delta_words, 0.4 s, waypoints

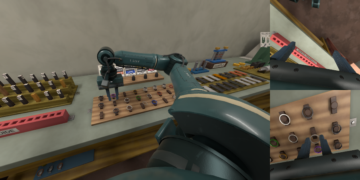R -113 302 363, -1 100 0, -96 -1 -29, 27. L -426 124 36, 0 100 0, -67 0 -74, 110. Base. Head -48 35. Camera 331, 0 57 82, 100 0 0

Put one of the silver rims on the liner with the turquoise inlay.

R left 56 up 37 away 124 tipaway 0 close 2 L right 0 B500500500
